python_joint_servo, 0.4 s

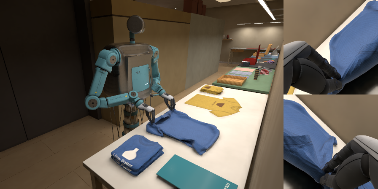R joints -4 32 -57 126 -43 -70 71, 323 -120 858, 34 0 -94, 94 0 34, 0, tips 15 36 124, 22 49 125, 3 46 124. L joints -11 32 -48 128 -42 -64 67, 322 140 858, 34 0 -94, -94 1 -34, 0, tips 16 -37 125, 22 -50 125, 5 -45 125. Torso joints 381. Base. Camera 900 -929 1413, -60 72 -34, 77 64 -1
right.servo_j([-0.066, 0.563, -0.990, 2.203, -0.742, -1.223, 1.235])
right.gripper.move(0.000)
right.move_thumb(0.015, 0.036, 0.124)
right.move_index(0.022, 0.049, 0.125)
right.move_middle(0.003, 0.046, 0.124)
left.servo_j([-0.187, 0.567, -0.840, 2.228, -0.728, -1.110, 1.163])
left.gripper.move(0.000)
left.move_thumb(0.016, -0.037, 0.125)
left.move_index(0.022, -0.050, 0.125)
left.move_middle(0.005, -0.045, 0.125)
torso.move(0.381)
base.move(0.000, 0.000, 0.000)

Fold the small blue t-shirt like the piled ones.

right.servo_j([-0.139, 0.566, -1.019, 2.134, -0.859, -1.170, 1.335])
right.move_thumb(0.019, 0.069, 0.109)
right.move_index(0.018, 0.026, 0.113)
right.move_middle(0.005, 0.037, 0.119)
left.servo_j([-0.268, 0.567, -0.855, 2.158, -0.854, -1.043, 1.270])
left.move_thumb(0.020, -0.071, 0.108)
left.move_index(0.018, -0.026, 0.113)
left.move_middle(0.005, -0.037, 0.119)
